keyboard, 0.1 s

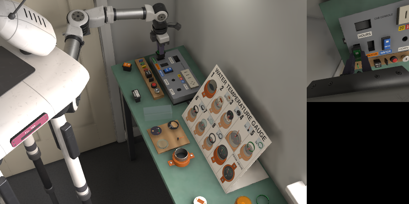R -10 1413 1546, 0 100 0, 37 0 -93, 18. Base. Camera 1514, -2 76 65, 100 3 0

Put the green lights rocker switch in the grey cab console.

> x18
